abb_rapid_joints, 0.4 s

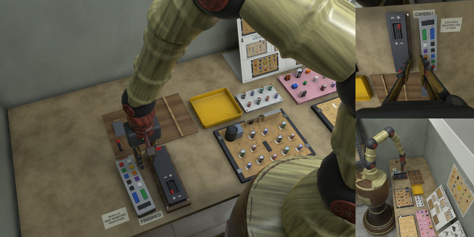R joints 22 16 49 94 1 21 34, 470 -172 96, 0 1 -100, 84 55 0, 24. Torso joints 265. Base. Camera 290 287 957, 11 -59 -80, -98 -21 2
MoveAbsJ [21.7,16.5,48.7,94.0,0.9,20.8,34.2], vmax, fine, tool0;
g_MoveTo 24.0;
Set_torso [265.4];
Set_base [0.0,0.0,0.0];

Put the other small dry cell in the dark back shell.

MoveAbsJ [23.5,27.7,42.5,79.9,0.5,29.2,33.5], vmax, fine, tool0;
Set_base [0.2,-0.1,0.0];
